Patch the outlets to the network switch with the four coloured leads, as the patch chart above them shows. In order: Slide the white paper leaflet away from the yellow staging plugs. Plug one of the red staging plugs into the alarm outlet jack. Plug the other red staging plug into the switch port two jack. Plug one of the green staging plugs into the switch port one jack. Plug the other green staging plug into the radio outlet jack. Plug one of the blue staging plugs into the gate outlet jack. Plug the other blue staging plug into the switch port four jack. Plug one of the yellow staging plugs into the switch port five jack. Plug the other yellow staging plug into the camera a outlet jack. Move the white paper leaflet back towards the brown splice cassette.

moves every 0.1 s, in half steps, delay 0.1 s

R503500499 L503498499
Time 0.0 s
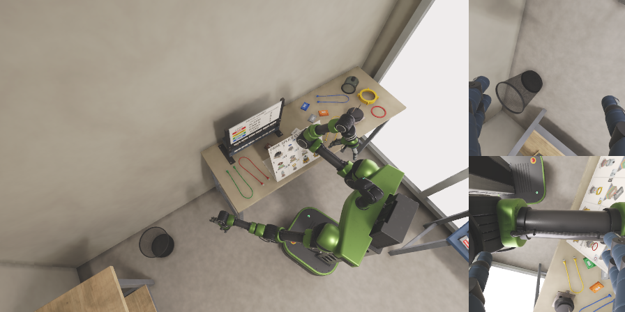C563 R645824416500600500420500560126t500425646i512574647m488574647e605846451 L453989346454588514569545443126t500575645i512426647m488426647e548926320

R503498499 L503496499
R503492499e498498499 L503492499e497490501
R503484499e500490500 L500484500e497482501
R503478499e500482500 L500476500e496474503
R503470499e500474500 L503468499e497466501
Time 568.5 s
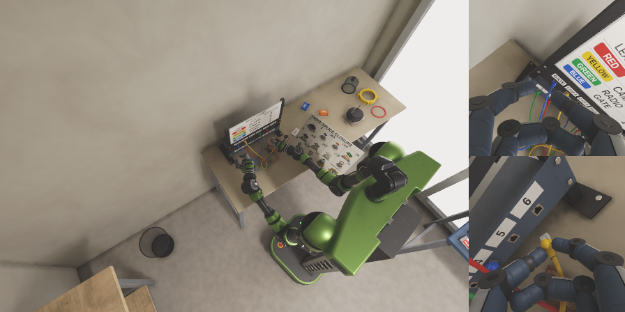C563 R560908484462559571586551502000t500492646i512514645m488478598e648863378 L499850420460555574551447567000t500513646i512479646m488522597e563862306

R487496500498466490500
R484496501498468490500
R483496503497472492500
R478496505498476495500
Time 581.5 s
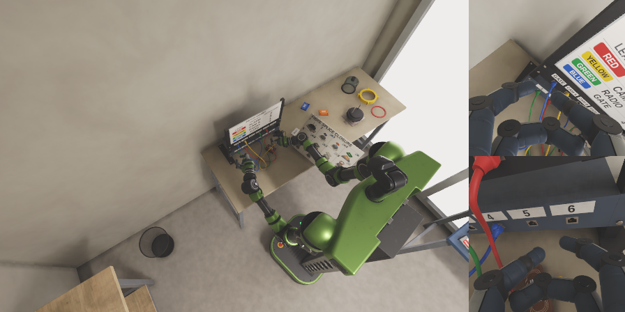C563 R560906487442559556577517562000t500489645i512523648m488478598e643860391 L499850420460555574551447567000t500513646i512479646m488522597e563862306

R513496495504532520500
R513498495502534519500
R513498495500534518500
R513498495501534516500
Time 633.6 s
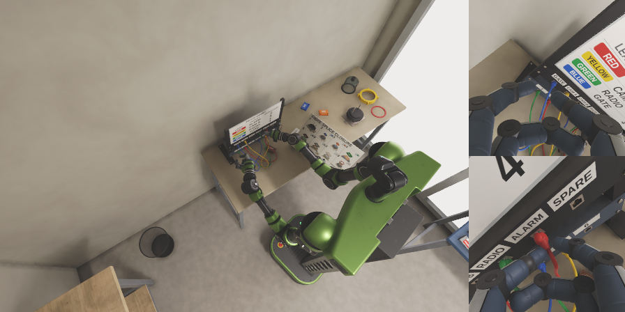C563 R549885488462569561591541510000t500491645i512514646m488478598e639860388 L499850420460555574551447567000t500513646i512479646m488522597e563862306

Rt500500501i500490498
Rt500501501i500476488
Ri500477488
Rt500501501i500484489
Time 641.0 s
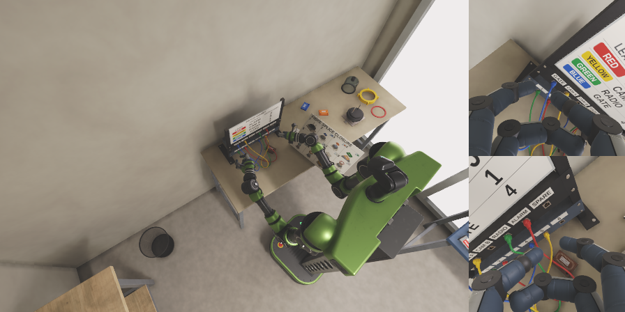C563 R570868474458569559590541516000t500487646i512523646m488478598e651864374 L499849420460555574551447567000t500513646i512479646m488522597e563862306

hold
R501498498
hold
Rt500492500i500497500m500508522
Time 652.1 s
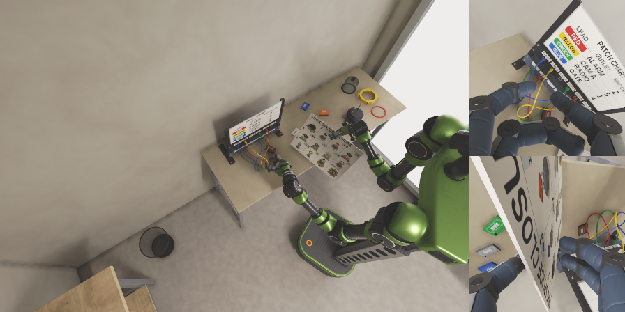C563 R652863467449584517432472432027t500478646i512522646m488522646e711844377 L542829405446554565537446576000t500513646i512479646m488522597e628842306

Rt500506500m500496500
Rt500506500i500495500m500495500
Rt500501499i500495500
R501498498m500495500
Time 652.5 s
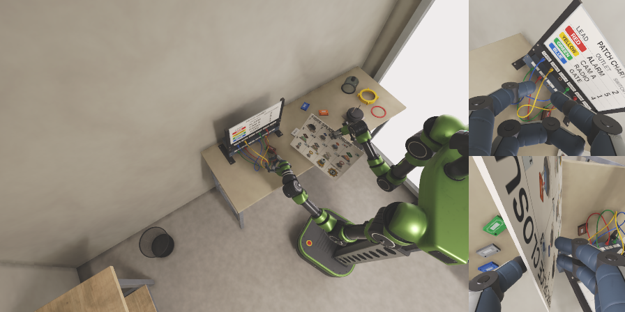C563 R652863467449584517432472432016t500484646i512517646m488517646e711844377 L542829405446554565537446576000t500513646i512479646m488522597e628842306

Ri500495500m500495500
Ri500495500m500495500
Ri500495500m500495500
Rt500499500i500495500m500495500
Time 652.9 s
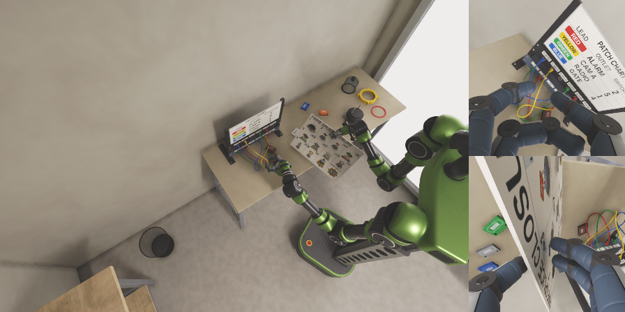C563 R652863467449584517432472432011t500484645i512512647m488512646e711844377 L542829405446554565537446576000t500513646i512479646m488522597e628842306

Ri500495500m500495500
Ri500495500m500495500
Rt500505499i500497499m500497499
Rt500518493i500488494m500488494
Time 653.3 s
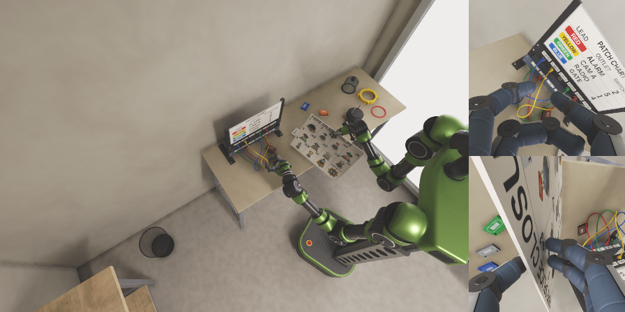C563 R652863467448584517432472432007t500482645i512506647m488507647e711844377 L542829405446554565537446576000t500513646i512479646m488522597e628842306

Rt500531483i500479487m500479487
Rt500536475i500472481m500474482
Rt500533476m500476484
Rt500533477i500472482m500476485
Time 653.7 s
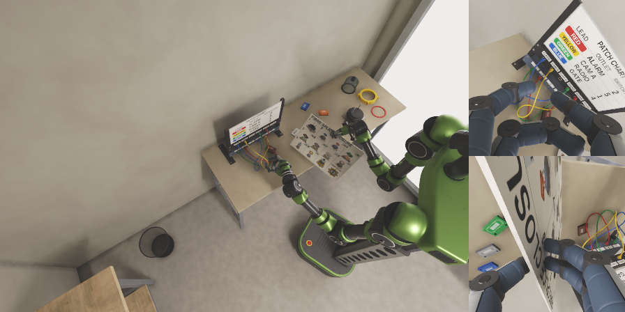C563 R652863467448584516432472432000t500488643i512503645m488502644e711844377 L542829405446554565537446576000t500513646i512479646m488522597e628842306

R501498498500500500500
hold
hold
hold
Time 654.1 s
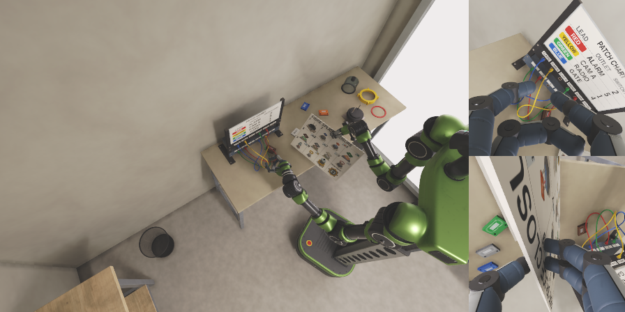C563 R652862467448584516432471432000t500489643i512503645m488502644e710844377 L542829405446554565537446576000t500513646i512479646m488522597e628842306

hold
R497496492
R491492487
R480482477
R471472468
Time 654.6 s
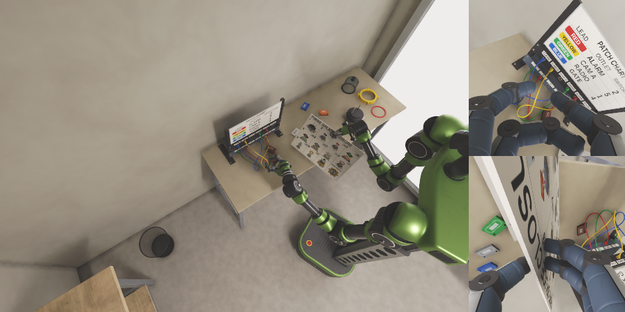C563 R651862466448584516432471432000t500489643i512503645m488502644e711844377 L542829405446554565537446576000t500513646i512479646m488522597e628842306

R465458463
R463446462
R466438464
R470436466500496500500t500531479i500472481m500474483
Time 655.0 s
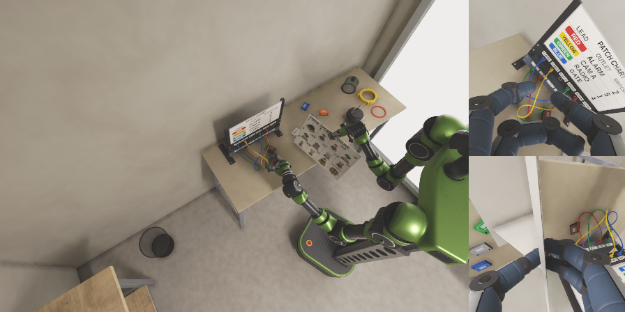C563 R646857461449584516432472432000t500490643i512503645m488502644e710844379 L542829405446554565537446576000t500513646i512479646m488522597e628842306

R474444472500490500500
R476456475500482500500
R478474481499474502500
R479486483500468500500
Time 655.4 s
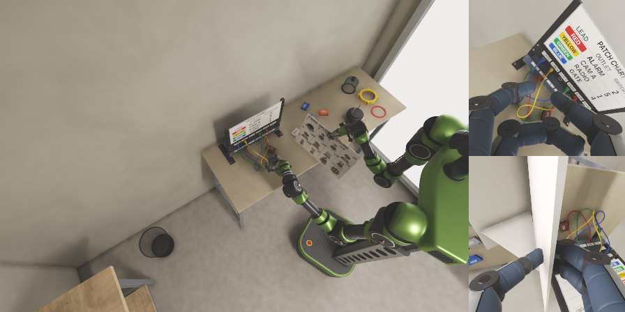C563 R640846455448584514435472429000t500490642i512504645m488503645e707844384 L542829405446554565537446576000t500513646i512479646m488522597e628842306

R480494486500464500500
R480496486500462500500t500530481i500471481m500473482
R480498486500460500500
R480498486500460500500
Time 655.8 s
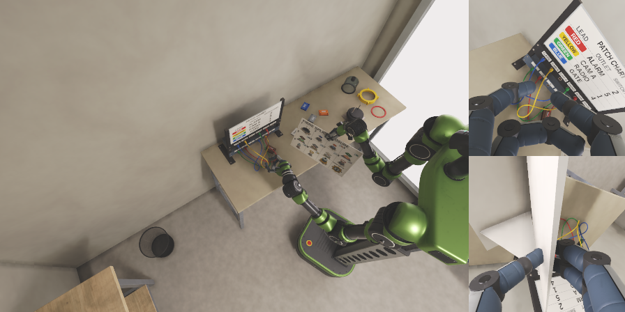C563 R636845452446584503452472417000t500490642i512503645m488503645e705844385 L542829405446554565537446576000t500513646i512479646m488522597e628842306

R481498484500462500500
R480498486500462500500
R480498486500462500500
R480498486500462500500
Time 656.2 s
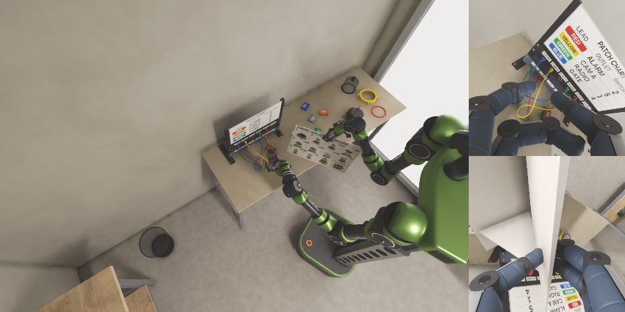C563 R632845450447584489473471408000t500490642i512503645m488503645e704844388 L542829405446554565537446576000t500513646i512479646m488522597e628842306

R480498486502462501500
R480496486502462501500
R478498485500462500500
R476500486500462500500
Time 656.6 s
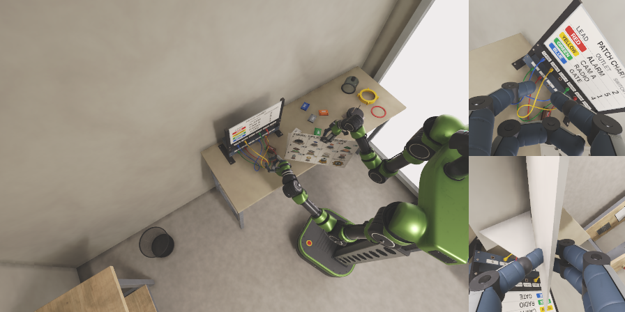C563 R628845447451584478496472404000t500490642i512503645m488503645e701844390 L542829405446554565537446576000t500513646i512479646m488522597e628842306

R469500490500462500500i500471479m500472481
R466502492500462500500
R461500494500462500500
R458502495499462502500
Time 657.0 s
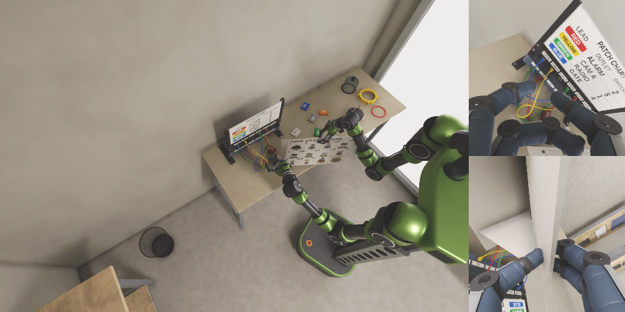C563 R623846445458584466518471406000t500490642i512503645m488503645e697843395 L542829405446554565537446576000t500513646i512479646m488522597e628842306

R457502497501462503500
R457504497502462501500
R457502497502464501500t500529482
R458502495500464500500
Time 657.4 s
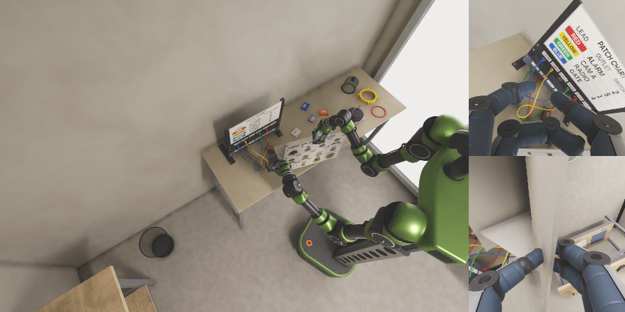C563 R615847445467584457540471413000t500490642i512503645m488503645e691842400 L542829405446554565537446576000t500513646i512479646m488522597e628842306

R460502496500466500500
R464502496500468500500
R473502496502476501500
R484500497502484501500
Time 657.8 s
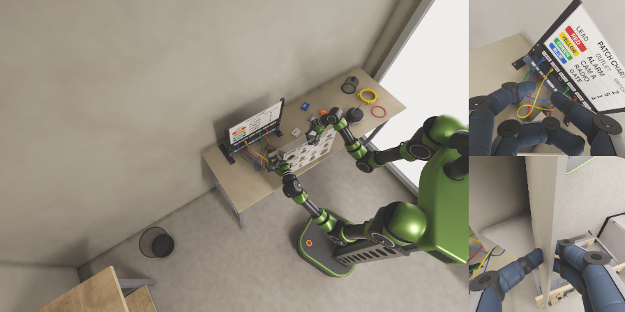C563 R608848444477584451558471424000t500490642i512503645m488503645e684839406 L542829405446554565537446576000t500513646i512479646m488522597e628842306

hold
hold
hold
hold
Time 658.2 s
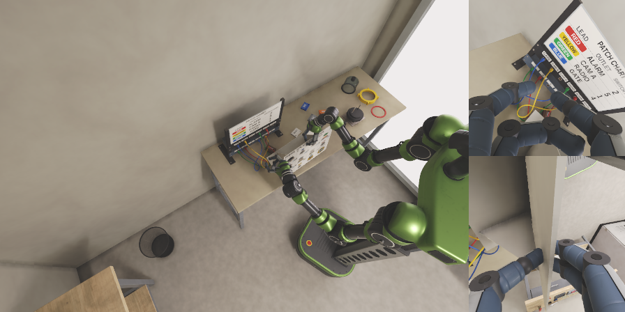C563 R606848444481584450563472428000t500490642i512503645m488503645e682838407 L542829405446554565537446576000t500513646i512479646m488522597e628842306

hold
R503500495500498500500
R503502488500496500500t500529483i500470479m500472480
R506508478500490500500
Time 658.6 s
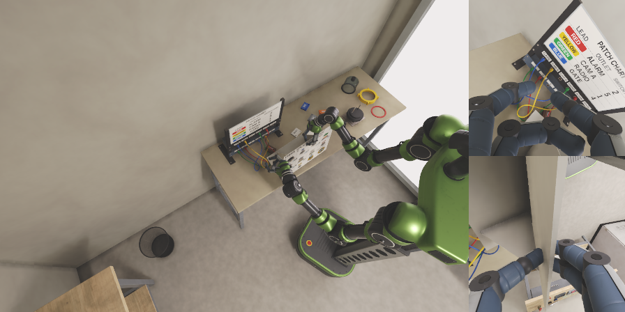C563 R606848444481584450563472428000t500490642i512503645m488503645e683838407 L542829405446554565537446576000t500513646i512479646m488522597e628842306

R508512470500486500500
R507516468500486500500
R507518472500488500500
R504520482500492500500
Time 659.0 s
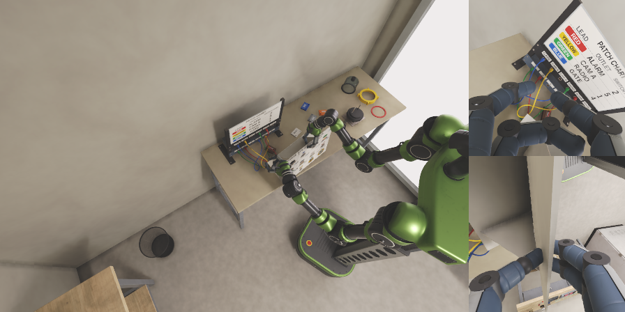C563 R606851440484584448568471433000t500490643i512503645m488502644e684839405 L542829405446554565537446576000t500513646i512479646m488522597e628842306

R499520493
R489518508
R481514520502502501500
R474510532502506501500
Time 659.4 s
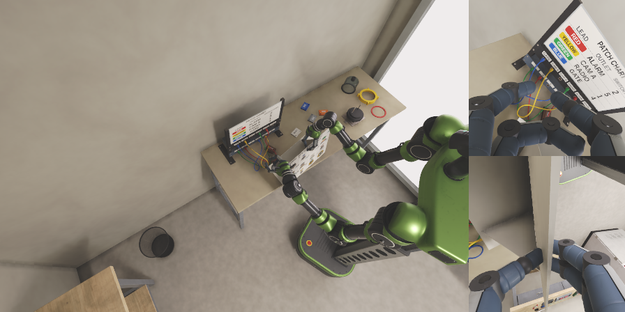C563 R607854438486584448571471435000t500490643i512503645m488502644e685840404 L542829405446554565537446576000t500513646i512479646m488522597e628842306

R469510536502508501500
R468510538500508500500
R468512538502508501500
R469514536502506501500
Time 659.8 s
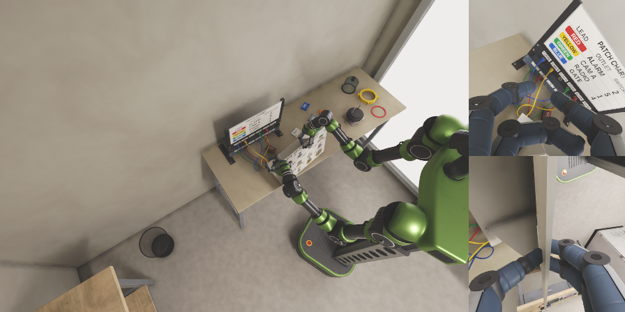C563 R601857444484584448568471433000t500489643i512503645m488502644e681838407 L542829405446554565537446576000t500513646i512479646m488522597e628842306

R469518536502506501500
R470518534500506500500
R474520532499508502500
R480516524
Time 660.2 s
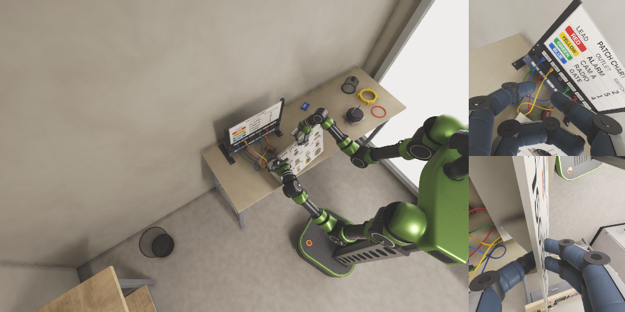C563 R595860451483584449565471430000t500489643i512503645m488501644e677835412 L542829405446554565537446576000t500513646i512479646m488522597e628842306

R486512515502504501500
R494506508502502501500
hold
hold
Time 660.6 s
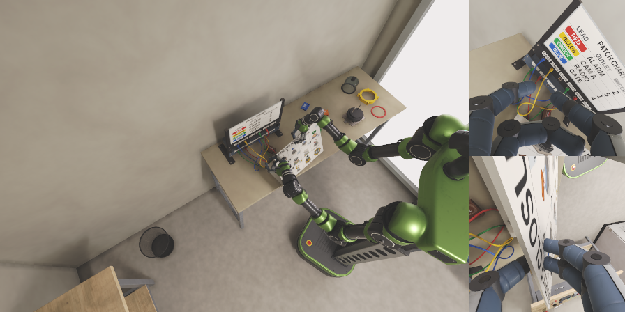C563 R591862455481584449563471428000t500488644i512503645m488501644e674834414 L542830405446554565537446576000t500513646i512479646m488522597e628842306

hold
hold
hold
hold
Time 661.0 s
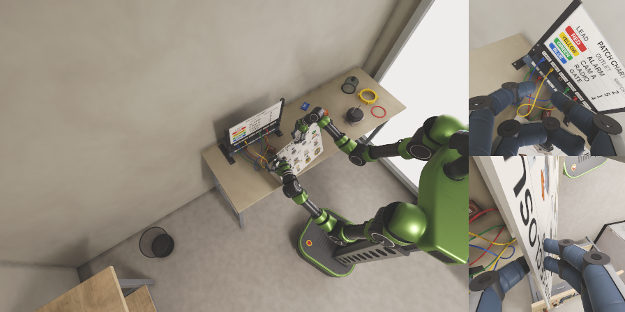C563 R591862455481584449563471428000t500488644i512503645m488501644e674834414 L542829405446554565537446576000t500513646i512479646m488522597e628842306

hold
R509494491501498503500
R516488481501496503500
R527482467502492501500
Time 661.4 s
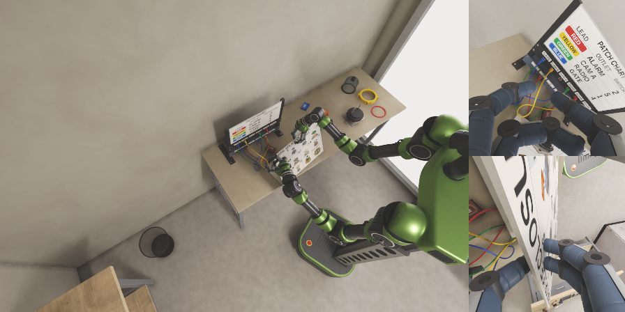C563 R592862454481584449564471428000t500488644i512503645m488501644e675834414 L542830405446554565537446576000t500513646i512479646m488522597e628842306

R536476457500490500500
R542474449500490500500
R546476447499490502500
R543478448499490502500
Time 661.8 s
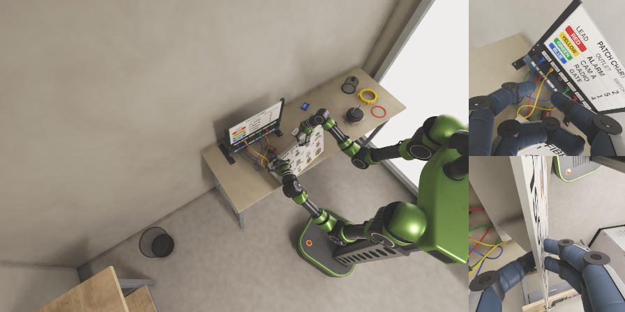C563 R598858447484585449567472432000t500488643i512502645m488501644e678837410 L542829405446554565537446576000t500513646i512479646m488522597e628842306

R541478451499490502500
R534480457
R526484464498496499500
R520488472
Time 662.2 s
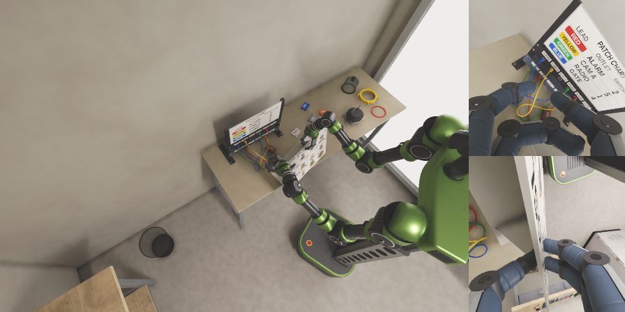C563 R605855439485584448571472435000t500488643i512502645m488501644e684839404 L542829405446554565537446576000t500513646i512479646m488522597e628842306

R515492478
R510498485
R507502490
R503506495
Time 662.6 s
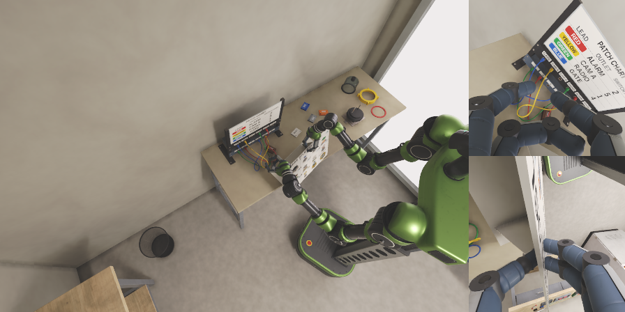C563 R607855435486584448571472436000t500488643i512502645m488501644e686840402 L542829405446554565537446576000t500513646i512479646m488522597e628842306

R501508498
R496508505
R489508513500502500500
R481506526500504500500
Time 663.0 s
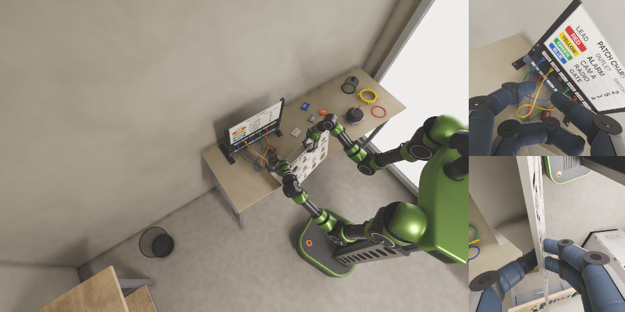C563 R607856436486584447571471436000t500488643i512502645m488501644e687841402 L542829405446554565537446576000t500513646i512479646m488522597e628842306

R473508533500506500500
R467510540502508501500
R467512540502508501500
R467514540502508501500
